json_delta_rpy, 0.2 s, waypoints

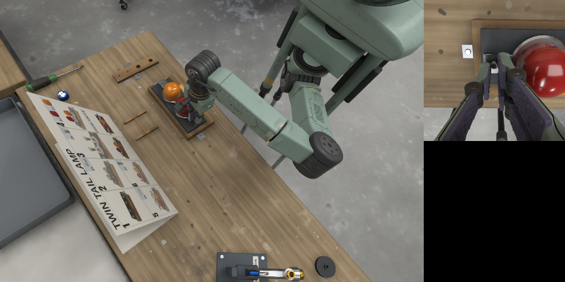R 578 -144 935, 0 0 -100, -9 -100 0, 8. Camera 917 151 1714, -37 -23 -90, -71 69 11

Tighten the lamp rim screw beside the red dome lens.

{"arm": {"position": {"x": 1.3, "y": 3.5, "z": 0.0}, "rotation": {"roll": 0.0, "pitch": 0.0, "yaw": -30.5}, "grip": 0.00}}
